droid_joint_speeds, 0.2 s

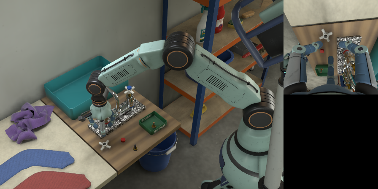R joints -3 41 79 0 52 72, 573 34 99, -1 1 -100, 36 -93 -1, 50, tips 0 -33 147, 28 17 146, -29 17 146. Torso joints 271. Base. Camera 181 983 1226, 17 -72 -68, -97 -23 0

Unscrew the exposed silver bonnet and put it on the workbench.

[0.20, -0.21, -0.18, 0.04, 0.36, 1.28, 0.64, 0.000, 0.000, 0.000, 0.006, -0.002, 0.000, 0.000, 0.000, 0.000, 0.000, 0.000, 0.000, 0.00]
